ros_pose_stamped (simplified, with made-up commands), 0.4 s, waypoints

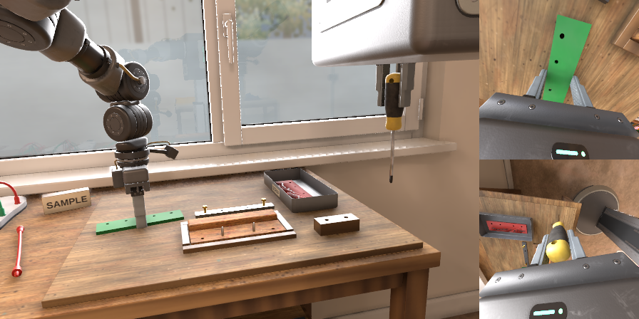R 416 -51 997, 0 0 -100, -89 -46 0, 33. L 522 446 765, 0 0 -100, -96 -28 0, 46. Camera -193 266 1048, 97 -6 -23, -7 -100 -5
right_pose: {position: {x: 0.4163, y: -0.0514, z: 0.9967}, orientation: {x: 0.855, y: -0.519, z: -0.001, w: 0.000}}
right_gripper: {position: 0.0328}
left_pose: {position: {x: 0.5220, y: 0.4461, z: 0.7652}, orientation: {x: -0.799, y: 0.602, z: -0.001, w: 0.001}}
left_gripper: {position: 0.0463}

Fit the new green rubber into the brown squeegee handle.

right_pose: {position: {x: 0.4162, y: -0.0515, z: 0.9970}, orientation: {x: 0.854, y: -0.520, z: -0.001, w: 0.000}}
right_gripper: {position: 0.0011}
left_pose: {position: {x: 0.5184, y: 0.4310, z: 0.8055}, orientation: {x: -0.795, y: 0.607, z: -0.001, w: 0.001}}
left_gripper: {position: 0.0430}
